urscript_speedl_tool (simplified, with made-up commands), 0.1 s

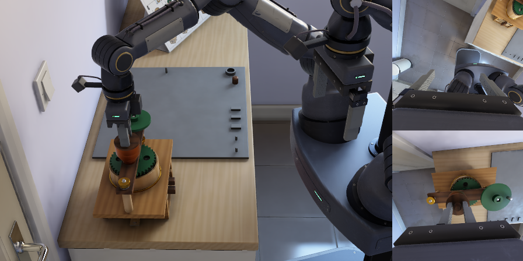R -194 824 954, 0 100 0, 5 0 100, 25. L 211 577 720, 0 100 0, -25 0 97, 110. Base. Camera 1070, -2 65 76, 100 4 0

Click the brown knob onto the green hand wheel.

right: speedl(in_tool([0.003, 0.003, -0.064, 0.00, 0.00, 0.00]), a=5)
right: rq_move(198)
left: speedl(in_tool([0.000, 0.000, 0.000, 0.00, 0.00, 0.00]), a=5)
left: rq_move(0)
set_base([0.000, 0.000, 0.00])
